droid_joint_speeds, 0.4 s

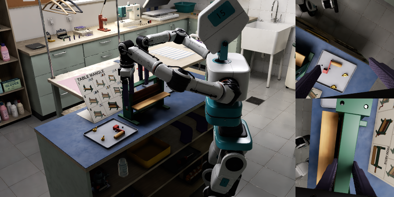R joints 118 20 -106 74 -63 93 -2, 520 -111 221, 0 -1 -100, 79 -61 0, 38. L joints 118 33 -96 64 108 -109 33, 538 257 289, 0 0 -100, 0 100 0, 128. Torso joints 396. Base. Camera 258 1543 922, 13 -89 -44, -99 -13 -2

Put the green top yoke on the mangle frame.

[-0.04, 0.01, -0.01, 0.03, -0.02, -0.05, 0.00, 0.78, 0.00, 0.00, 0.00, 0.00, 0.00, 0.00, 0.00, 0.00, 0.000, 0.000, 0.000, 0.000]
